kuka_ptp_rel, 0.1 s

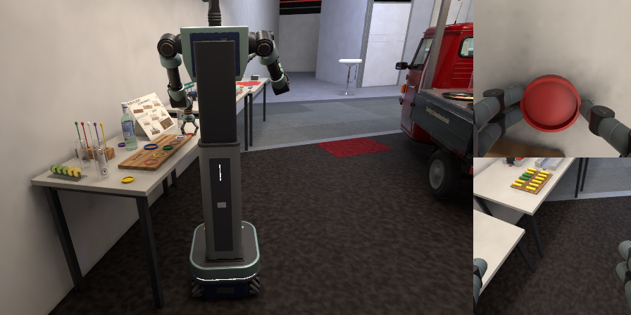R joints 31 24 126 33 -103 98, 581 -260 1296, 74 18 -64, 23 -97 0, 126, tips 0 -75 146, 12 74 147, -12 74 147. L joints 19 -1 64 -1 -82 90, 513 232 817, 0 0 -100, 0 -100 0, 53, tips 0 35 145, 12 -35 147, -12 -36 147. Torso joints 867. Base. Camera -1471 -56 1430, 93 -2 -38, -3 -100 -2

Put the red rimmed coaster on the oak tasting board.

L: PTP_REL {A1 -0.42, A2 0.03, A3 2.00, A4 0.03, A5 -1.58, A6 -0.03}
L: GRIP(38.3)
